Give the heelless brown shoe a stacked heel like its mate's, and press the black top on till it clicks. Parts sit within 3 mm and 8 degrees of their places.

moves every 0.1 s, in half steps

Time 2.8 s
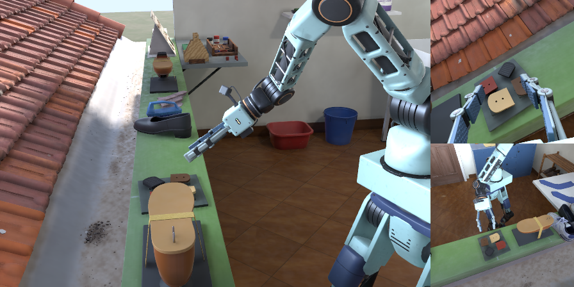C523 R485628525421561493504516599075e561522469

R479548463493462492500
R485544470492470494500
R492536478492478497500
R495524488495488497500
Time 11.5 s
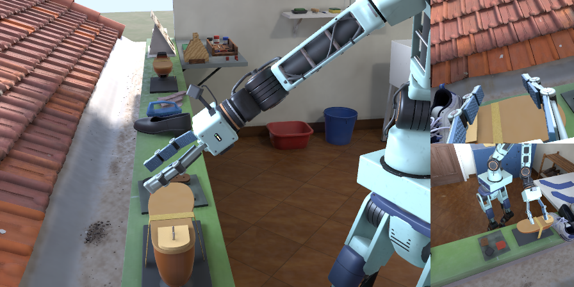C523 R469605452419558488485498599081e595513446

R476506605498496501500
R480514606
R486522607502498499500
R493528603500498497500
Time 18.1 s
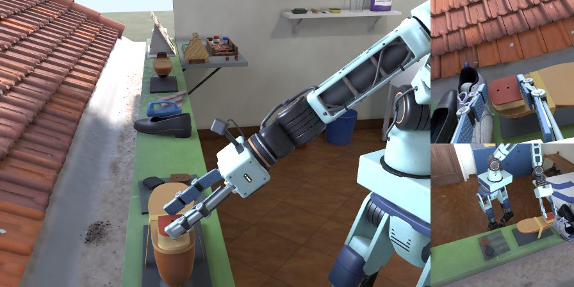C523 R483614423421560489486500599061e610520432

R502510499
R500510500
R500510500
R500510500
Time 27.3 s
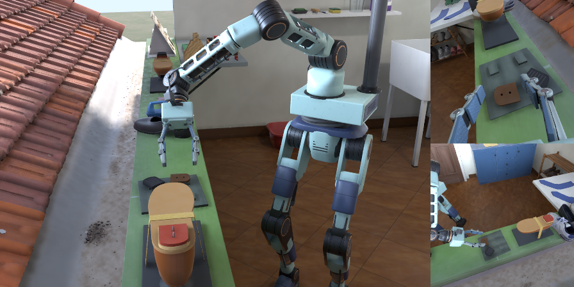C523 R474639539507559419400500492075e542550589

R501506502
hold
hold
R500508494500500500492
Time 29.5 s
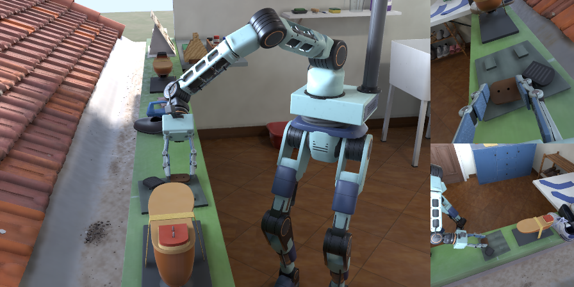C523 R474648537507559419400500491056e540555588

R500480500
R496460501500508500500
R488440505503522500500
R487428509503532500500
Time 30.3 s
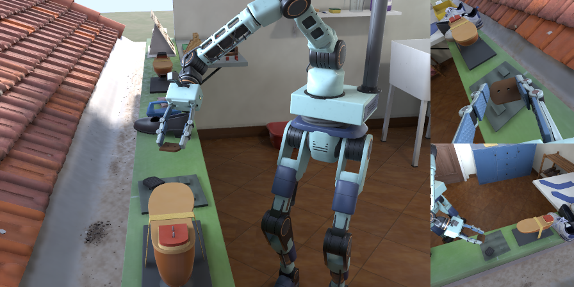C523 R469623540477560423404500529056e557533589

R486442512502536499500
R486446512501536502500
R488450513501534502500
R489452515500536500500
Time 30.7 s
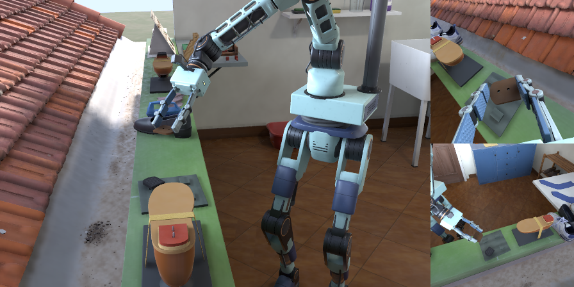C523 R466611542457560432416500554056e569523591

R490458516500536500500
R493462516498536501500
R494466518498536501500
R496468520498536501500
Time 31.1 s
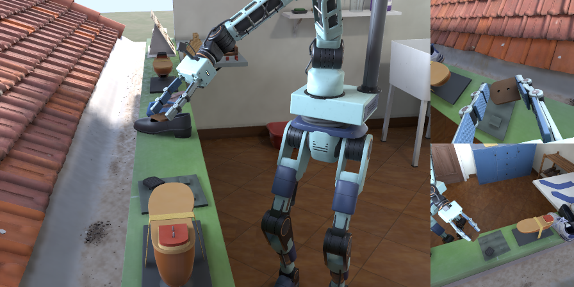C523 R464603546440559446433500574056e580517594

R497472518498536501500e544486505
R496480520501536502500e538492499
R497486521501536502500e533494498
R497490518500532503500e524496498
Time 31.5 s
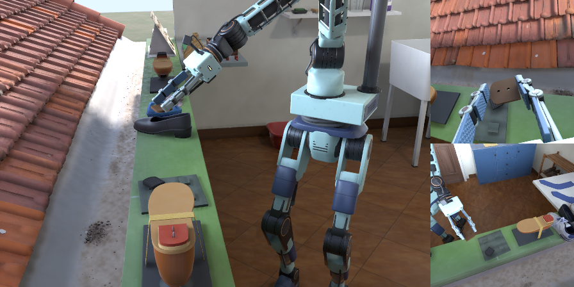C523 R464598551427558464455500589056e588514594

R499494514498524501500
R501498507498516501500
R501500504
hold
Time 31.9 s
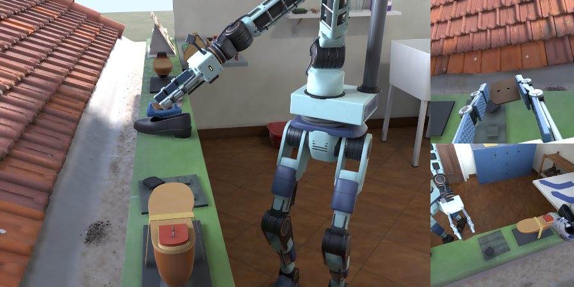C523 R464598552423557471464500593056e591514594

hold
B501500500
B504503501
B511507502
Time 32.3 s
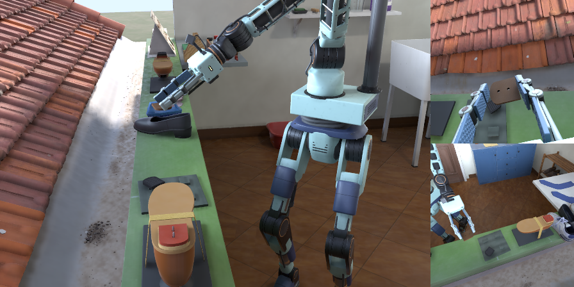C523 R464598551424557470464501593056e591514593

B519511504
B527516505
B534520507
B540524508
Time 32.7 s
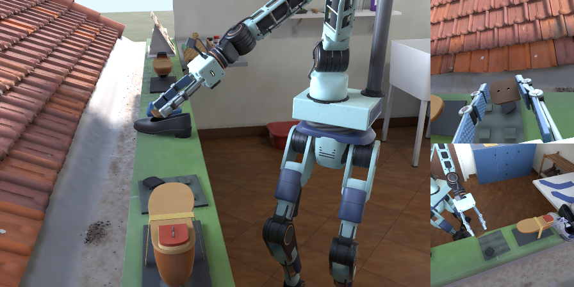C523 R466598534424557469462501593056e592514580

B545527509
B550531510
B554533511
B556534511
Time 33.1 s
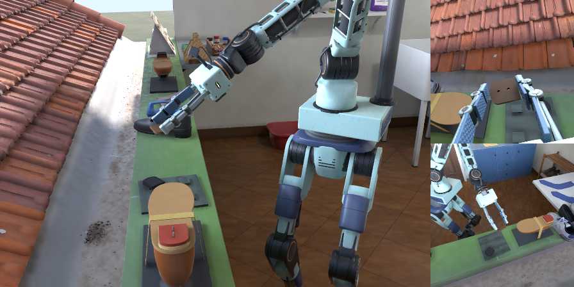C523 R470598503425557467459500591056e594514555

B558535512
B559537512
B559536512
R500498500 B558535511
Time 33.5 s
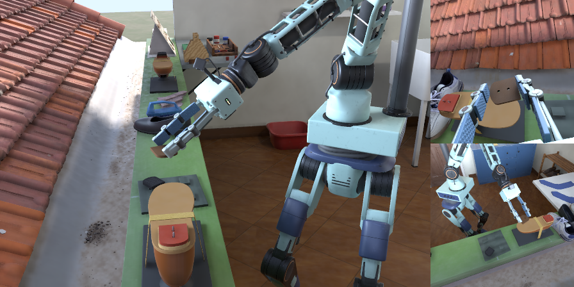C523 R475598468426557464456500590056e598514524

B556534511
B552532511
B548529510
B543526508
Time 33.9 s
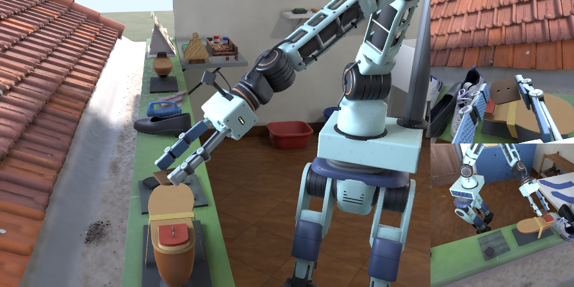C523 R481598438427557462454500589056e602514497

B537522507
B530518506
B523514505
B516510503
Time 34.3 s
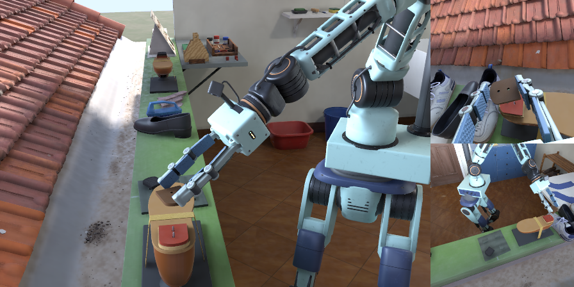C523 R484598421428557461452500588056e604514481

B508505502
hold
hold
hold
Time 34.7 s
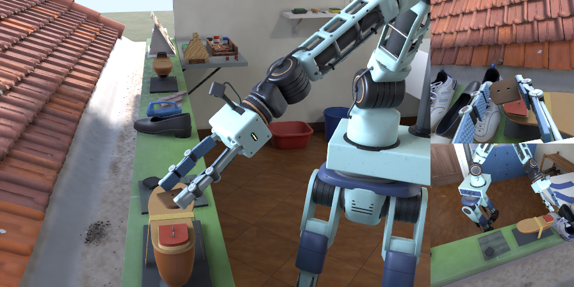C523 R485598420428557460452500588056e605514479

hold
hold
R500502500500502500500
R498508501500508500500
R497514503500518500500
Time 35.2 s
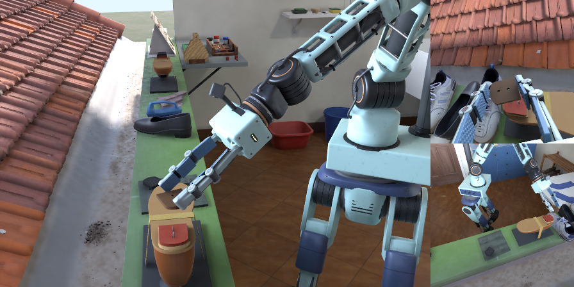C523 R485599420427557462454500589056e605515478

R495524504502526499500
R495532507502532499500
R494540508500532500500
R495544507500530500500
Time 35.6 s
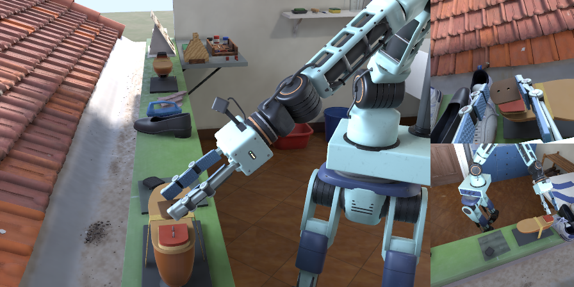C523 R483605422421558479474500597056e604519473

R497542505502522499500
R497534503500512497500
R498518501499506498500
hold
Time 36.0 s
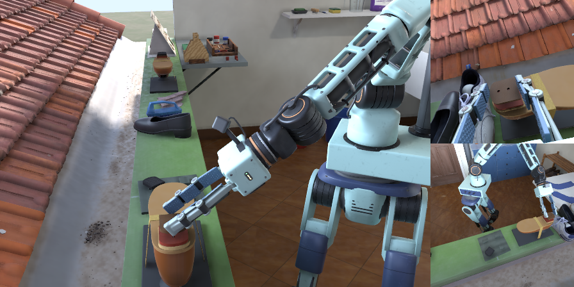C523 R483612422420559488486500599056e603523468

hold
hold
hold
R500504500
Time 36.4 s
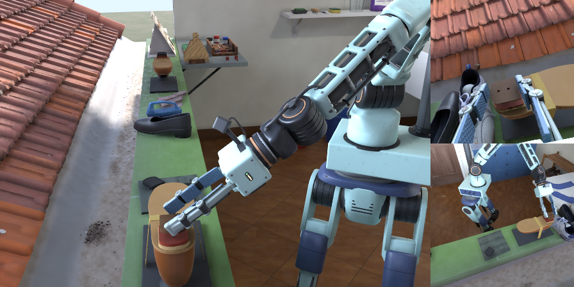C523 R483612422420559488486501599056e603523468

R498508501
R498510501501500502500
R501510502
R501510502
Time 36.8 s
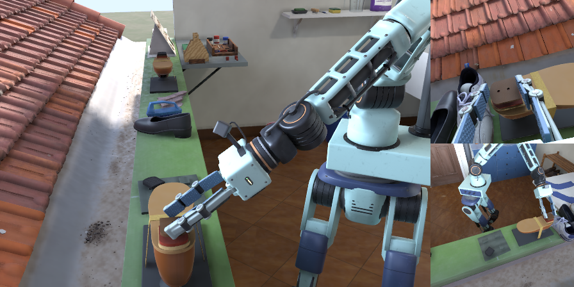C523 R483614422420558489486500599056e604525466

R500510500
R499510498
R500510500
R500508500
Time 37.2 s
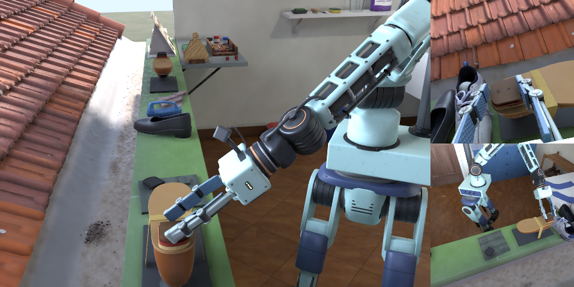C523 R483616422420558489486500599056e604527465

R500506500
R500504500
hold
hold
R500500500500498500511
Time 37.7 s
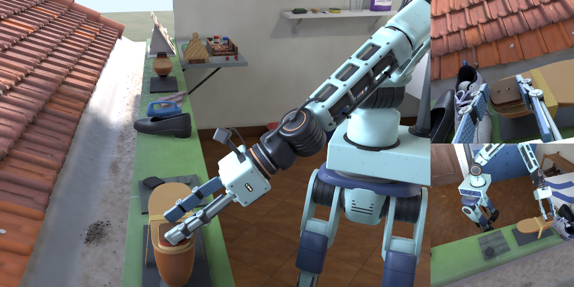C523 R483617422419558489486500599056e604528464

hold
R500500500500500500500
hold
R500496500
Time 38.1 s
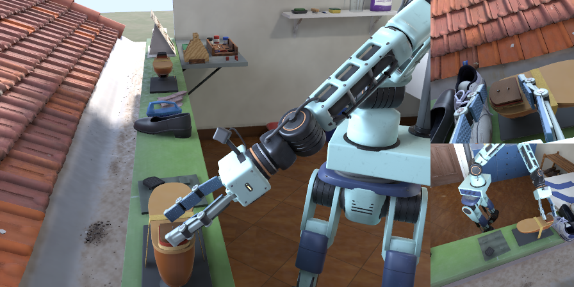C523 R483617422420558488485500599067e605528464

R500482500
R498466504500502500500
R485458531500508500500
R470462560500516500497
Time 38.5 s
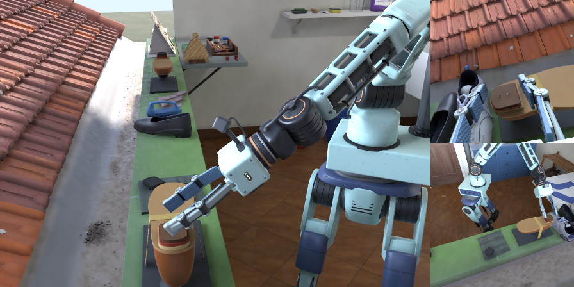C523 R482611425419558490488500599067e603523469

R461476581499522498500
R457488592500524500500
R460498598500526500500
R463506598502528499500
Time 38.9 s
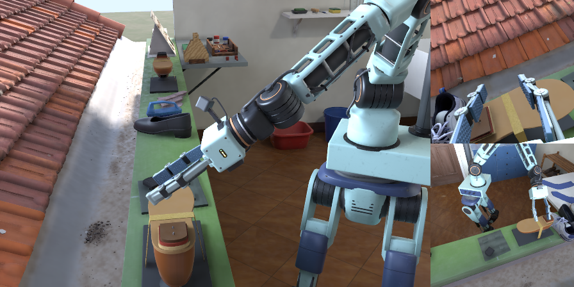C523 R473608444419558504505501600067e597520473

R467514600502528499500
R468518601500526500500
R471522601500526500500
R474524599500528500500
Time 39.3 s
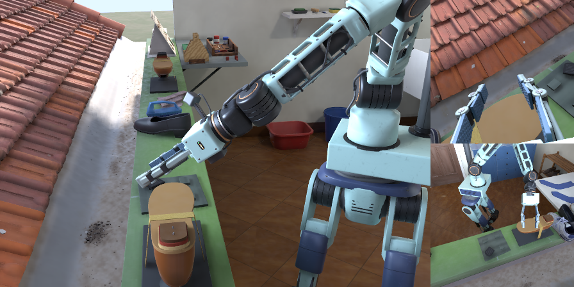C523 R466611466422559520525500597064e591521472

R477528596502528499500
R478532598502526499500
R483534597500526500500
R485536597500526500500
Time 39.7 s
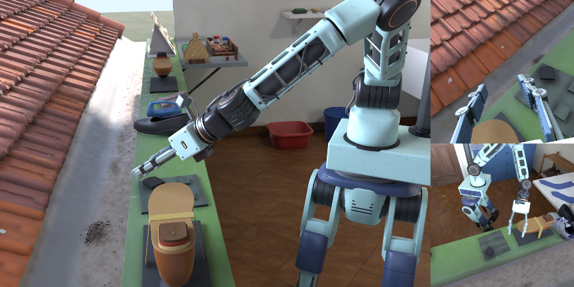C523 R461618487428559536544500590064e583526470

R487538595499526498500e458530491
R488542594499526498500e455532494
R492544592500526500500
R494546592500526500500
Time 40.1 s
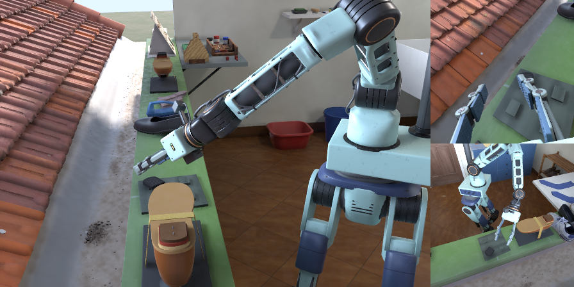C523 R459627508436560549561500579064e574533469

R496550588499524498500
R500552579499522498500
R501544554499516498500
R502530527500508500500
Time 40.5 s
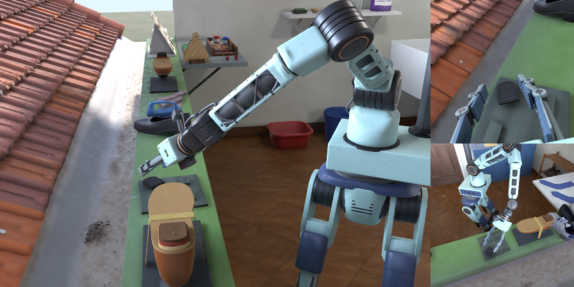C523 R458638524445561558573500569064e563540469

R502514511
hold
hold
hold
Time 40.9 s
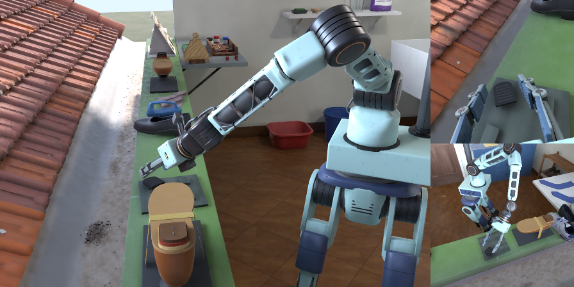C523 R458640526446560558574500568064e562542469

R494510502500500500493
R490518503500498500500
R488524505
R493524504500498500500
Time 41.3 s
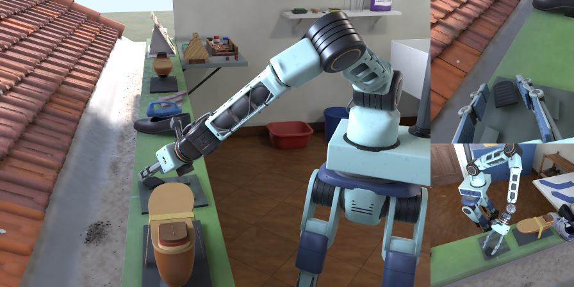C523 R456644527445560558573500568057e560545468

R496524501
R497518500
R500510500
hold
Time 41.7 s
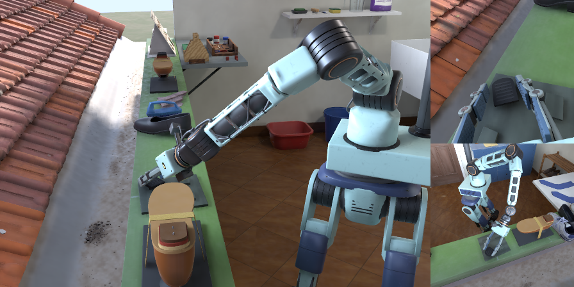C523 R456647527445560558573500569057e559548467

hold
hold
R500500500500500500460
R500500500500500500460
R500500500500500500460
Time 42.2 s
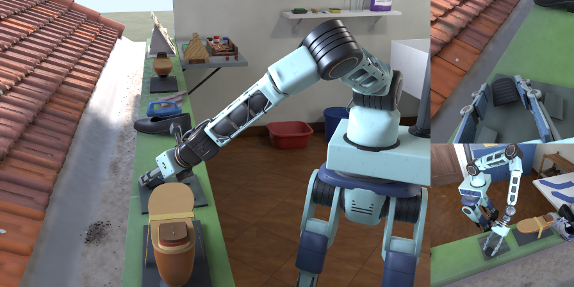C523 R456647527445560558573500569047e559548467

R500500500500500500460
R500500500500500500490
R500500500500500500490
R500492500500500500490
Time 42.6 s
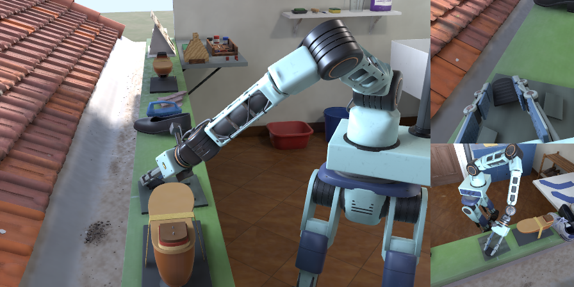C523 R456647527445560558573500569044e559548467

R499478498
R488464486500490500500
R472456464500476500500
R459452446500464500500
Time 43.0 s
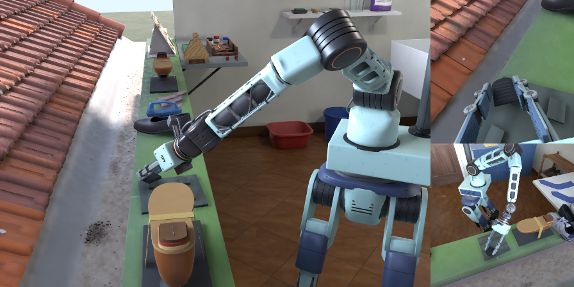C523 R453640523441561553567500575044e561543469

R455456438500460500500
R459462437500462500500
R464466436500462500500
R464466433498460501500
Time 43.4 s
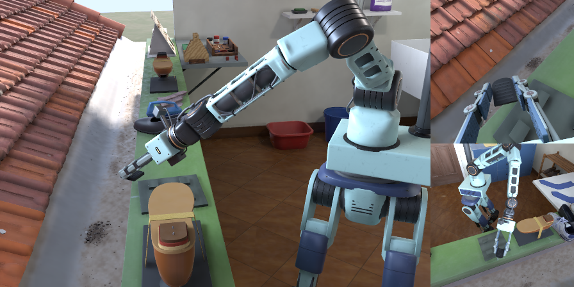C523 R444631509428561534542499591044e565537470

R467470434498462501500
R471472433500462500500
R476472431500460500500
R480472433498460501500
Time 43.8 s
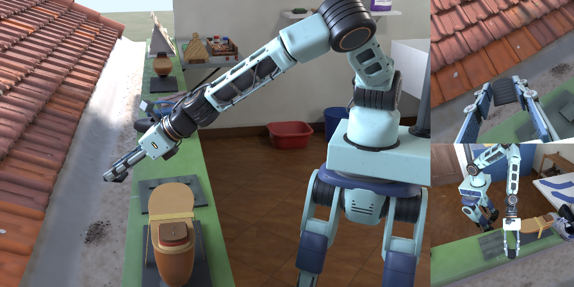C523 R438625495422561512514500599044e566535472

R483474431498460501500e498488510
R488476431500462500500e493484516
R492476433500462500500
R497476432500460500500
